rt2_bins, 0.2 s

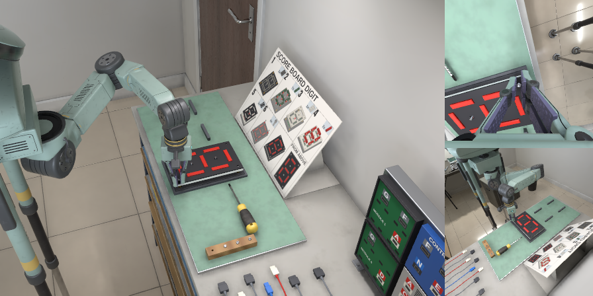R 567 -78 65, 0 0 -100, -95 31 0, 8. Base. Camera 333 -1082 1115, 26 69 -67, 94 -34 0

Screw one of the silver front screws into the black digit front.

0 126 129 128 128 128 36 255 128 128 128
